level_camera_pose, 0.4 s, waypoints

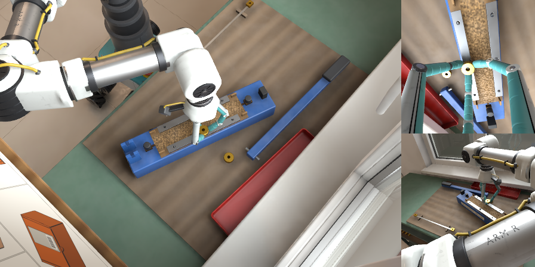R -41 1037 409, 0 100 0, 28 0 96, 21, tips 0 -17 199, 14 9 199, -14 9 199. Base. Camera 1136, -4 93 36, 100 5 0
R490759352500600500528500596021t500500500i500500500m500500500 B500500500

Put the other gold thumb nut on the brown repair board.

R490759352500600500431500573005t500515496i484488494m518489494
